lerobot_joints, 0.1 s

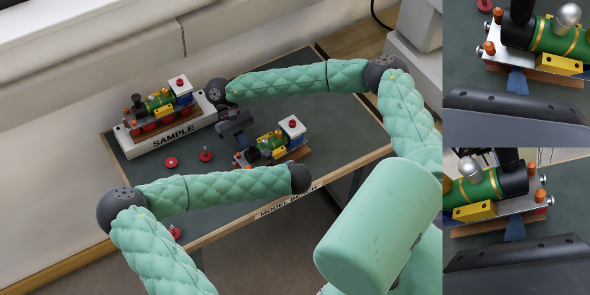R joints 70 45 -92 82 -66 105 -131, 704 -302 41, -74 14 -66, 19 98 -1, 0. L joints 80 -2 -115 104 30 -83 -68, 614 -287 37, 67 -12 -73, -18 -98 -1, 0. Torso joints 800. Base. Camera -73 438 1552, 45 -37 -81, -67 -74 -4
{"right_j1.pos": 69.9, "right_j2.pos": 44.6, "right_j3.pos": -91.6, "right_j4.pos": 81.5, "right_j5.pos": -66.4, "right_j6.pos": 105.3, "right_j7.pos": -130.8, "right_grip.pos": 0, "left_j1.pos": 80.0, "left_j2.pos": -2.2, "left_j3.pos": -114.5, "left_j4.pos": 104.0, "left_j5.pos": 30.2, "left_j6.pos": -82.8, "left_j7.pos": -68.3, "left_grip.pos": 0, "t1.pos": 800.4, "forward.pos": 0.0, "left.pos": 0.0, "turn_left.pos": 0.0}

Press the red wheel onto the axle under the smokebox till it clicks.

{"right_j1.pos": 69.2, "right_j2.pos": 44.7, "right_j3.pos": -91.8, "right_j4.pos": 82.4, "right_j5.pos": -65.7, "right_j6.pos": 105.5, "right_j7.pos": -130.4, "right_grip.pos": 0, "left_j1.pos": 80.1, "left_j2.pos": -2.3, "left_j3.pos": -114.8, "left_j4.pos": 102.8, "left_j5.pos": 28.7, "left_j6.pos": -82.6, "left_j7.pos": -68.0, "left_grip.pos": 0, "t1.pos": 800.4, "forward.pos": 0.0, "left.pos": 0.0, "turn_left.pos": 0.0}
